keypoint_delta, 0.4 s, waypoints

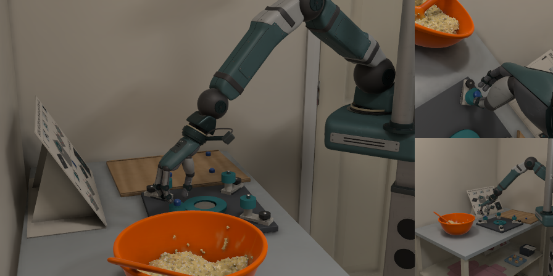R -75 506 1225, 1 100 1, -87 2 -50, 26, tips 15 27 124, 24 67 125, 7 68 126. Base. Camera 606, 0 28 96, 100 0 0

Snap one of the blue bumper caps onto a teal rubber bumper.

R501510500499501500499501501t500500500i500500500m500500500 B500500500
